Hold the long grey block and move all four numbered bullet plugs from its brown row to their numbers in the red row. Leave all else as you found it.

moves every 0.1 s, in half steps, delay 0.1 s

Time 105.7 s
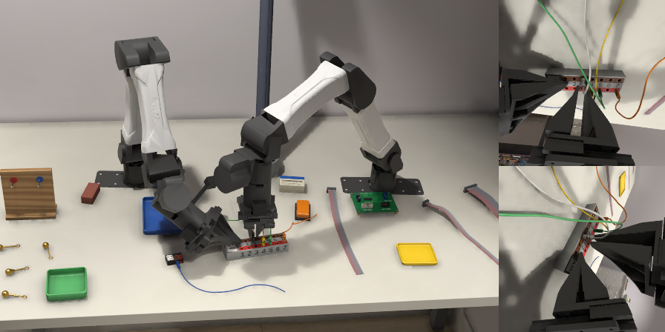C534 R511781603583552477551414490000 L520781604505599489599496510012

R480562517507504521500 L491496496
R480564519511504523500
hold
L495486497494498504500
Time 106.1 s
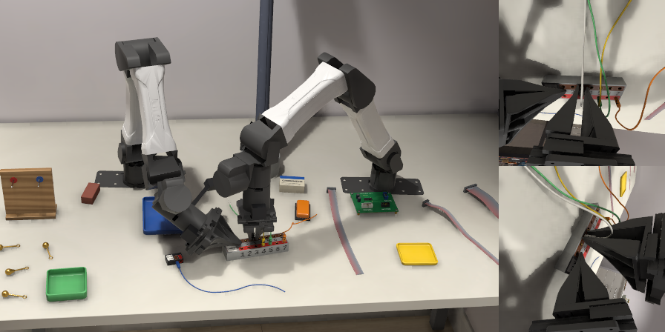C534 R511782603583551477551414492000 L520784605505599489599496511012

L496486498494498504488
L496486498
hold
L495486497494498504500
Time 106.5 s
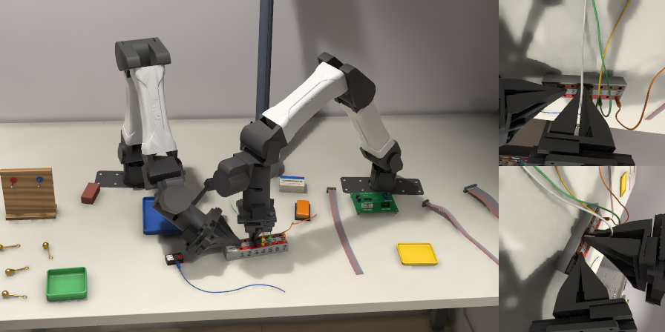C534 R511782603582551477551414492000 L520784604505599489599496511005

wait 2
R465586534518506531500
R452612548524508543500 L493480496494502504500
R436636562532510553500 L485462495490522511500
R421656575538512563500 L474438489486546515500
R417660578539512566500 L464412487480570522500
L457390483478590527500
L460394487478616527500
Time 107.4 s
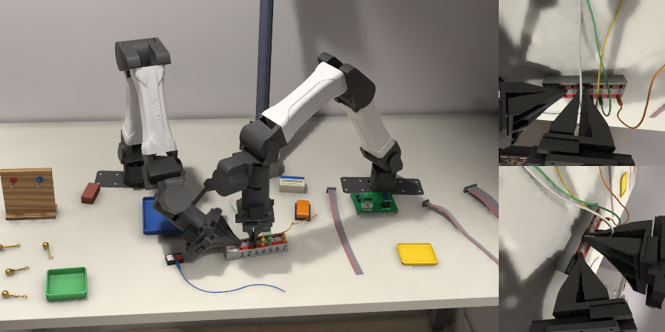C534 R511782603582552477552415492000 L519784605504599488600496501005

L468404489481626524500
L475414483483572521500
L479420479488498516500
L483420476488428516500
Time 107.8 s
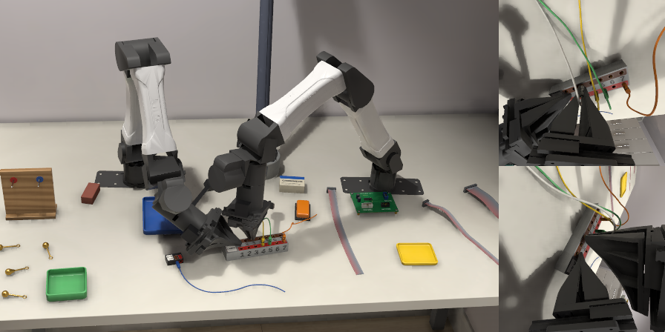C534 R511783603582553477552415491000 L519783605497599488591498460005

L484418479490380515500
L487414485492350516500
L487412489491348518500
L473416491489414522500
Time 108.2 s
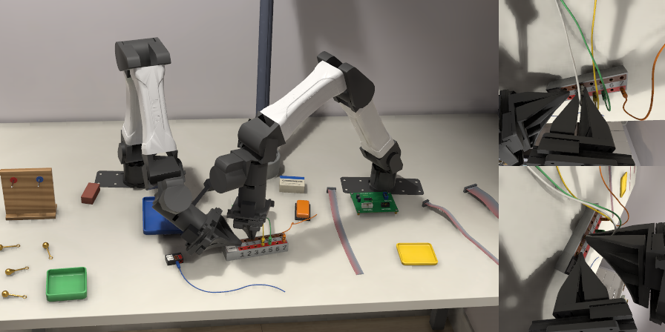C534 R511783603582553477552415491000 L520783604502599488599496489005

L458422491487498522500
R419656574 L454424489484572523500
L456424485481622524500
L462422486480652523500
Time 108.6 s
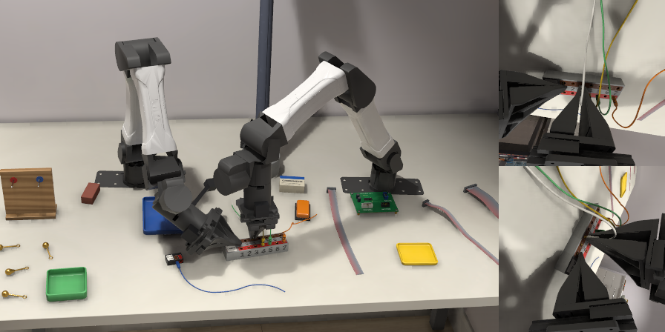C534 R511783603582552477552415492000 L519782605506599489599496516005

L472432489479652521500
L492462489487586509500
L503488486496502500500
L506500487501428498500
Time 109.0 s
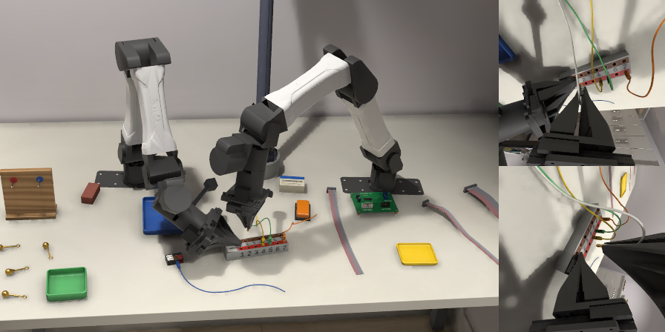C534 R511783603582552477552415492000 L517775604491598485592502460005

L507500490505378498500
L512494497507348499500
L514490498506348501500
L501496498504414502500
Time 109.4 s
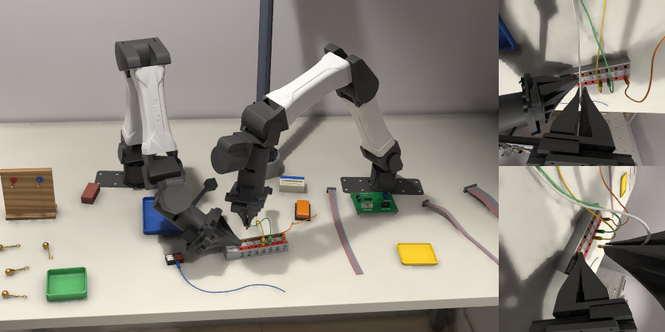C534 R511783603582552477552415492000 L517775603495599484599503488005

L483502498500498504500
L480502499496572505500
L483502498492622503500
L486496497488650503500
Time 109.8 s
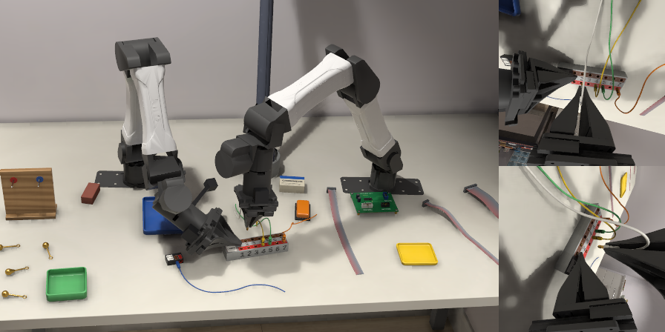C534 R511783603582552477552415492000 L517775604500599485599503516005

L489492499487652505500
L495494496491592500500
L503496488496516498500
L508500488501448498500
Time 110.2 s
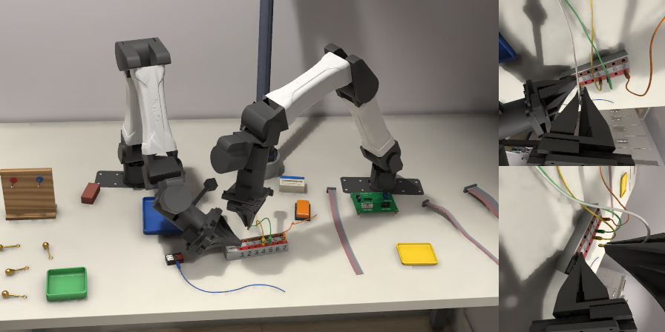C534 R511783603582552477552415492000 L517775604491598485592502460005

L508500488503402499500
L508496493504374500500
L512490495504364500500
L512488495503386499500
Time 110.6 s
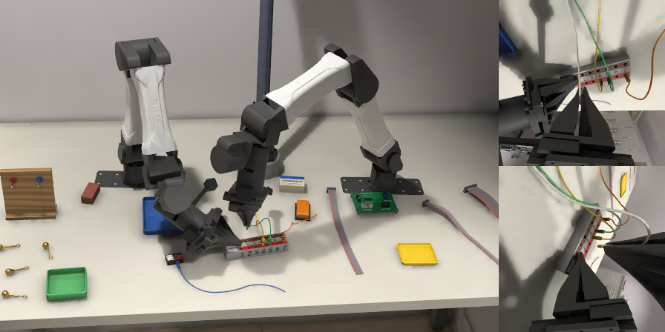C534 R511783603582552477552415492000 L517775603494599484598503480005

hold
hold
L508488497498470499500
hold
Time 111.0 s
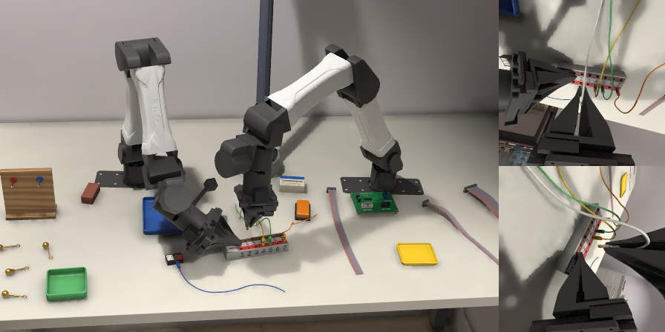C534 R511783603582552477552415492000 L517775603501599485598502522005

hold
R435632560533512552500 L506496492501502498500
R450608547527510540500 L503504488504516495500
R466582532521508530500 L505508480507532495500
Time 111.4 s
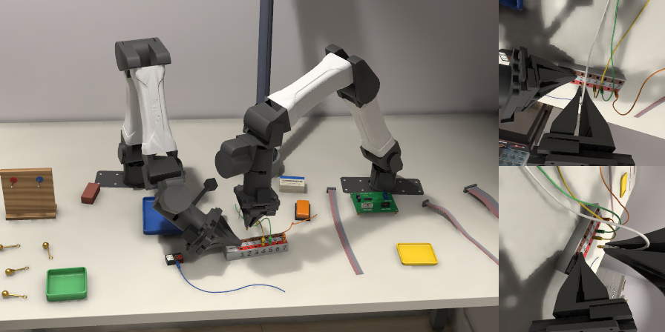C534 R511783603582552477552415492000 L517775603502599485596502527005

R476558522514504520500 L505514471508544493500
R478556523515504519500 L508524466510550489500
R478556523515504519500 L513534469511550487500
L515542478510540489500
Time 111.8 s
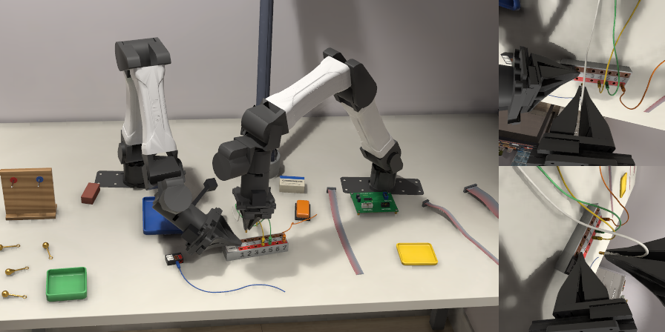C534 R511782603583551477551414493000 L516775600501599485599501515005

R478558523 L516548490
L514540498
hold
L505528498505506498500
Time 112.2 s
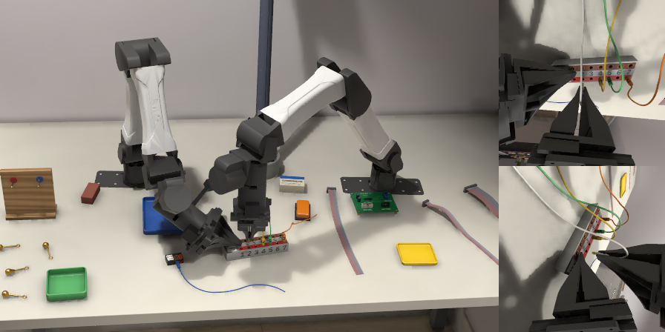C534 R511782602583551477551414493000 L518779597503599487600497500005

hold
hold
L492516498504502502500
L485514499504500506500
hold
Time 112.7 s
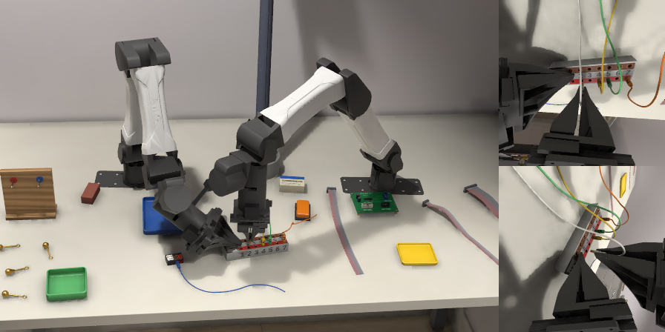C534 R511782602583551477551414493000 L518780598503599488600497498005

L485518499
L489522499504500502500
L492526498
L496530500505500498500
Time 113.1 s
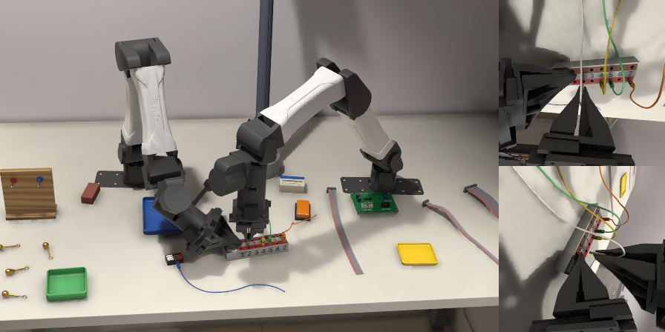C534 R511782602583551477551414493000 L517780598501599488600498498005

L496534500
L497536501505500498500
L497534501505500498500
hold
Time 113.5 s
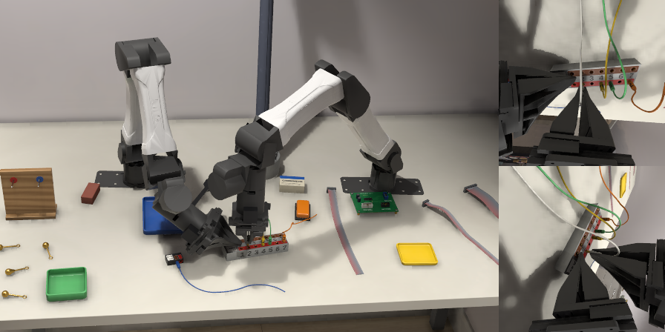C534 R511782602583551477551414493000 L517782598503599490600497498005

L499528502505500498500
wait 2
L508534502508494493500
L519544503511484487500
L535570510513460478500
L553600519515434465500
L568630529515408452500
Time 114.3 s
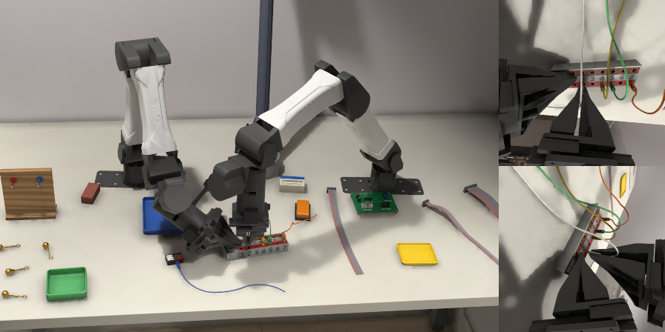C534 R511782602583551477551414493000 L517782598503599490600497503005

L576656540517400444500
L561662539523450453500
L544664537528516465500
L538660536532576476500
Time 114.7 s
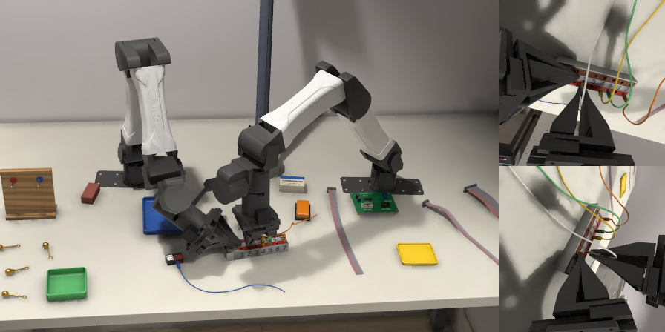C534 R511782602583551477551414493000 L518783598509599493593494535005

L538656536534604481500
L550648529528562474500
L563644526519500460500
L572638526513444451500
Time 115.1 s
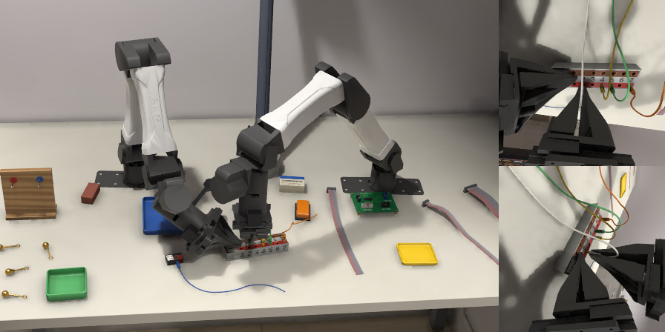C534 R511782602583551477551414493000 L517783599504600493600496506005

L575634528509410446500
L575636532510414447500
L569630532512434452500
L553598519510458465500
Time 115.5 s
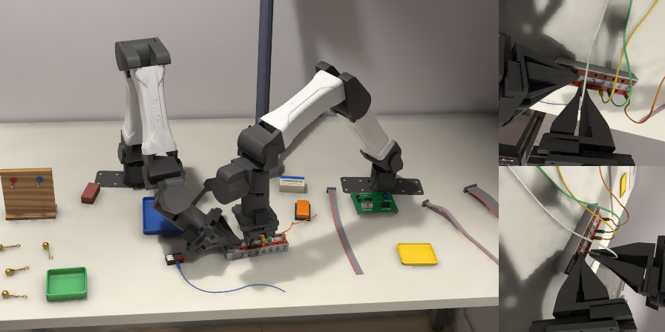C534 R511782602583551477551414493000 L518783598508599493594495534005

L535560506507474477500
L523526498502486487500
L514500494498490495500
L512490495497492496500
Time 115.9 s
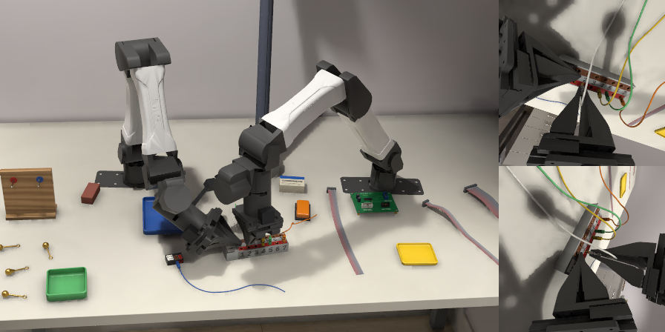C534 R511782602583551477551414493000 L518782598509599493589495544005

L508482493495494497500
L508482493
L508482493494496499500
hold
hold
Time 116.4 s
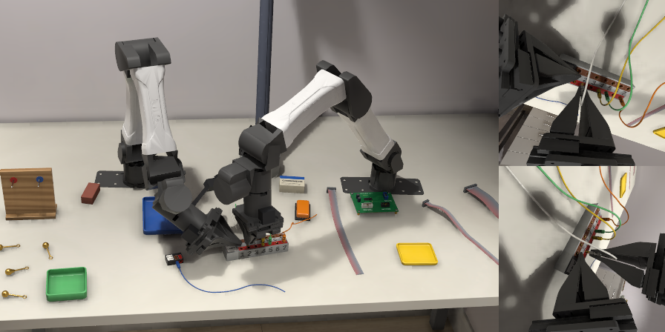C534 R511782602583551477551414493000 L518782598509599493589495546005

L506474492
L504470493
L500478496497498496500
L498490499499500493500
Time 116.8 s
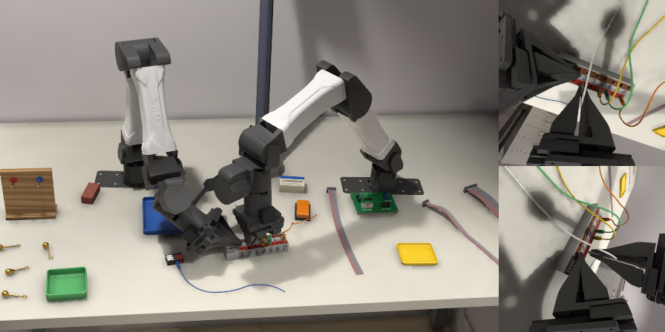C534 R511782602583551477551414493000 L518782597509599492589495546005

L496494498499500493500
L501504498
hold
hold
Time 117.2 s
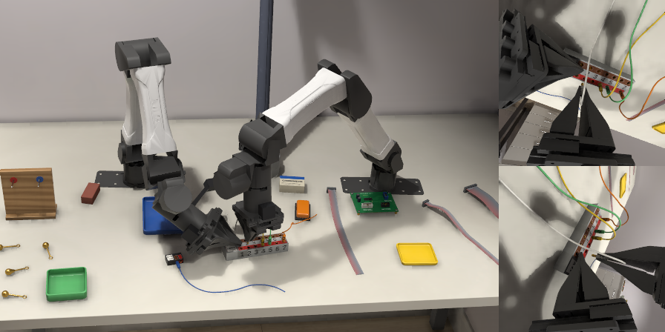C534 R511782602583551477551414493000 L517779597509599491589496545005

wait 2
L503512508506500496500
L504512515512500499500
L503516517
L503520517512500497500
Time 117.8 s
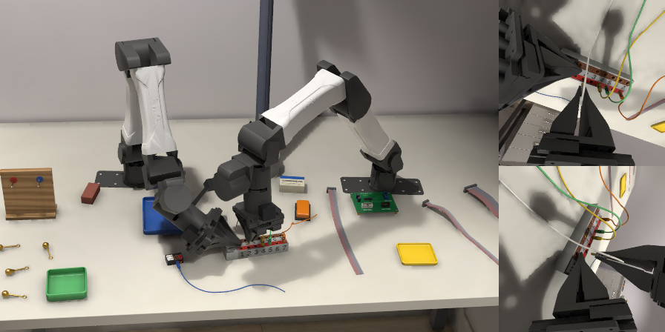C534 R511782602583551477551414493000 L518779597511599492589494545005

L503524517
L505526516512500495500
L505530516512500493500
L505534516
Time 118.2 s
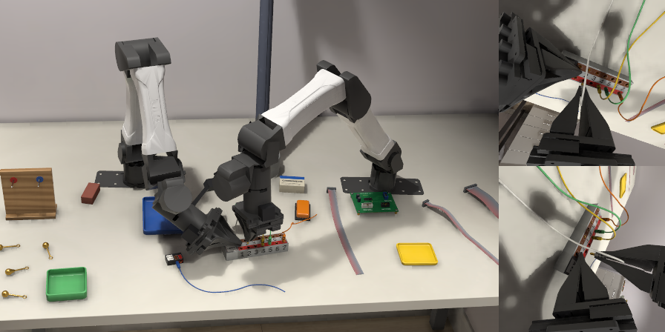C534 R511782602583551477551414493000 L517780598510599493589494545005

L505534516512500493500
L505532513511500492500
L505528512
L505524512510500494500
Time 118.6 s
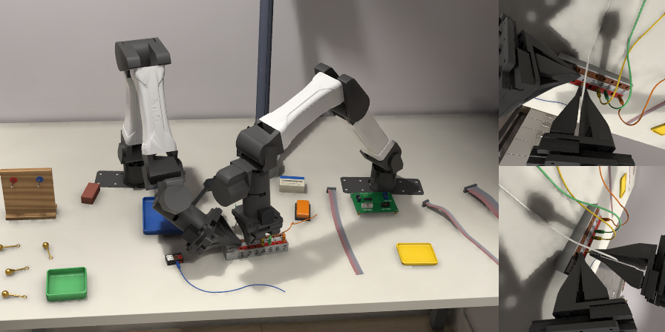C534 R511782602583551477551414493000 L518782598511599496589492545005

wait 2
L505532504504514493500
L506544501500528491500
L511568510507552490500
L516596521516576490500
L526620533524598487500
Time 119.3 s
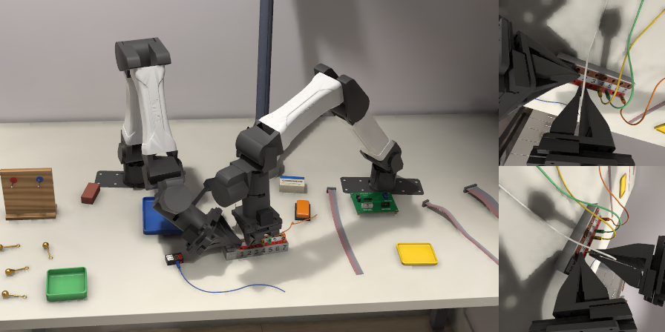C534 R511782603583551477551414493000 L518782598511599494592492540005

L539640539530602484500
L553638537527552471500
L566634534522486460500
L572626535515428452500
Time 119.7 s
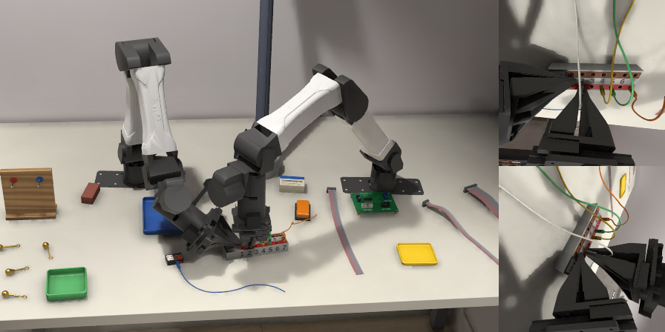C534 R511782603583551477551414493000 L518784598506599491600494505005

L571624537509398449500
L554632540517438457500
L540642542525498468500
L535644542533554478500
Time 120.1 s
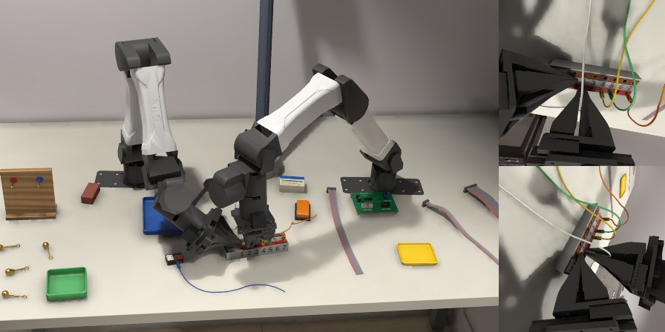C534 R511782603583551477551414493000 L519785598511599492595491529005

L533644541536588482500
L539646539536586482500
L536638535532566480500
L522606524520546486500
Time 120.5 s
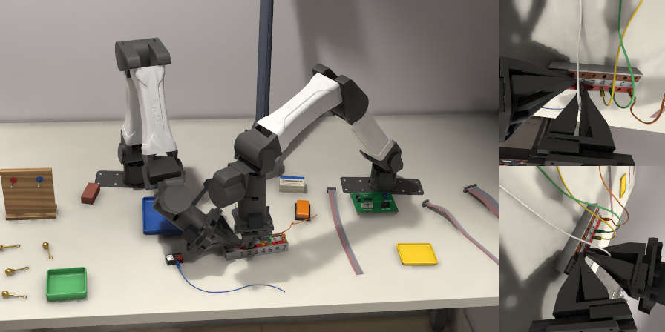C534 R511782603583551477551414493000 L518785598507599492599493510006

L506566514511528492500
L495536506504520497500
L487508500498514504500
L482496496496512507500
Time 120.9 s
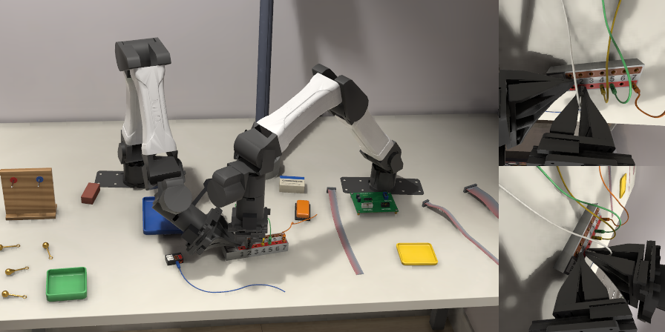C534 R511782603583551477551414493000 L517785598504600492600496495005

L480486495494510508500
L480486495
hold
hold
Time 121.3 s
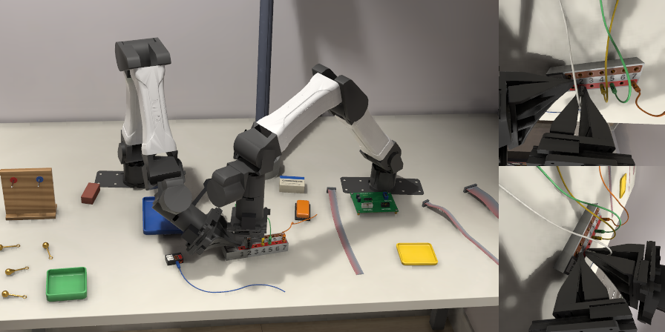C534 R511782603583551477551414493000 L517784598503600491600497494005

R479558521514506520500 L484496497496506505510
L486504497498506504507
L486506497
L487502498
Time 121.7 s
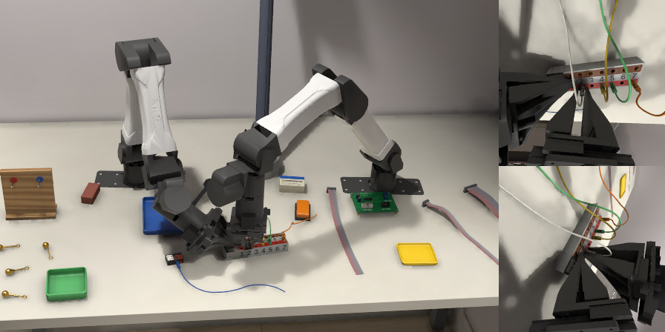C534 R511782603583551477551414493000 L517784598503600491600497493012

L492488503499504502500
R480554519514506518500 L496470507500504500500
R489534513510504512500 L496452509503504499500
R499510506503500504500 L501432512504504497500
R501484498497500501500 L523404516503502499500
R497462492492498498500 L552388521504500500500
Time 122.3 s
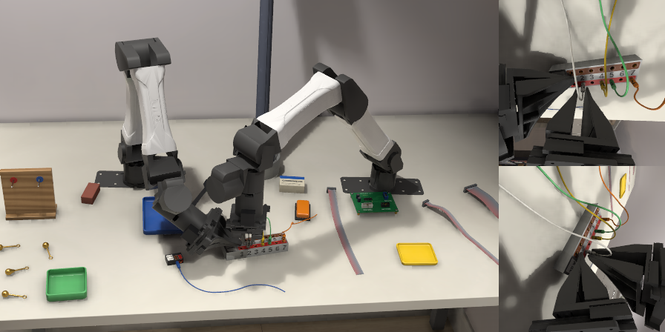C534 R511781603583551477551414493000 L517781598502600491600497493012

R478450485490498497500 L580388532
R455442478 L592382534504500502500
R431438468 L593390532
R410440465495500497500 L591416533
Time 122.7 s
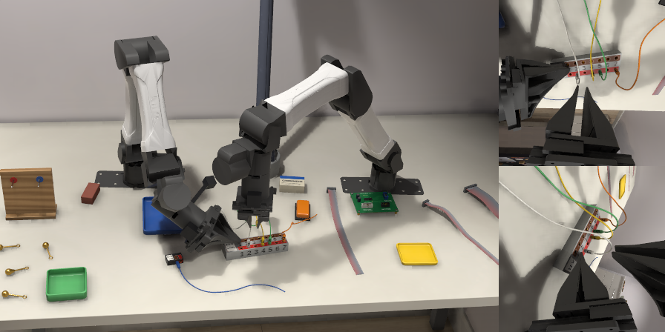C534 R509779602583551476551414494000 L522769599502600492600497493012

R401440474498498499500 L571448533
R406434487 L551474527
R417422497501492498500 L533488523
R428414502501492498500 L522492515
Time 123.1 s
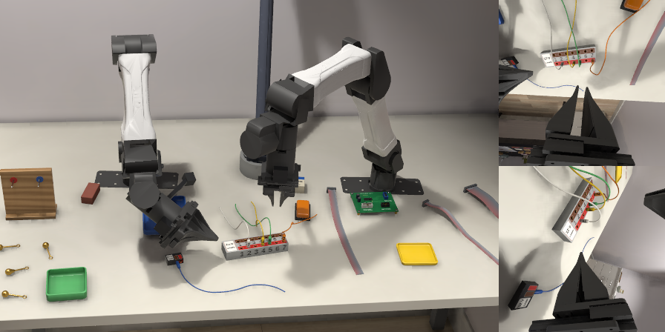C534 R496772594581550471551414494000 L532759602502600490600498494012

R440424504504492497500
R450440507509492495500
R463456511511492496500
R475470515
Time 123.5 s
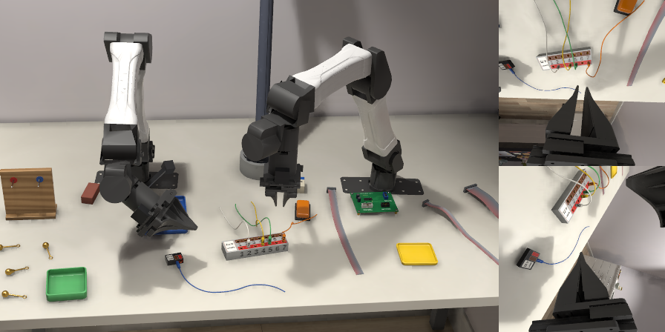C534 R485763591581551471552415495000 L533760603503600492600497493012

hold
R496492513
hold
hold
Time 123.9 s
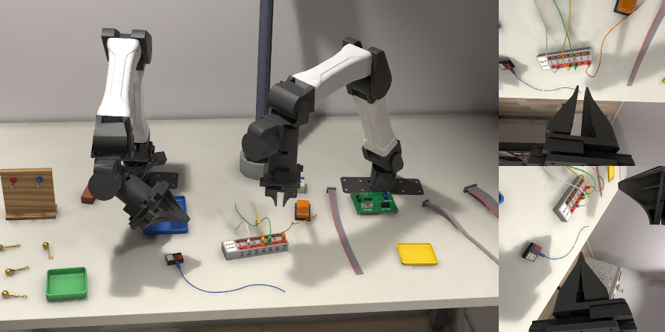C534 R482760592581552474552415493000 L533760603503600492600497493012

R499492497500498496540 L512486508502502501540
R497492496500498496540 L512486508502502501540
R498492495500498496540 L512486508502502501540
R498492495500498496540 L512486508502502501528
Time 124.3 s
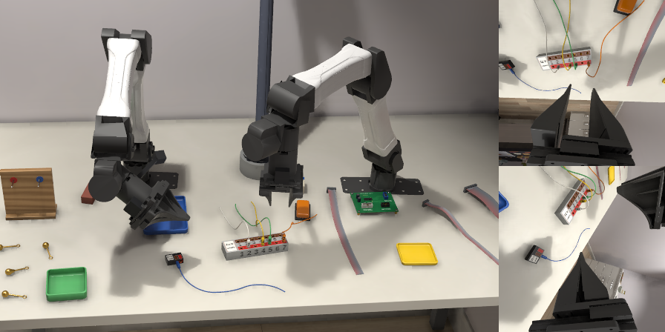C534 R482760593581553475552415492000 L533760603503600492600497493047

R498492495500498496540
R498492495500500496540
R500492496500500496540
R498492495500500496531
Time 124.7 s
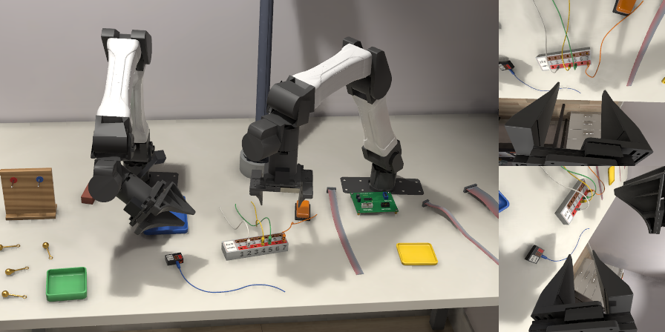C534 R482760593581553476553415492044 L533760603503600492600496493075

hold
hold
hold
hold
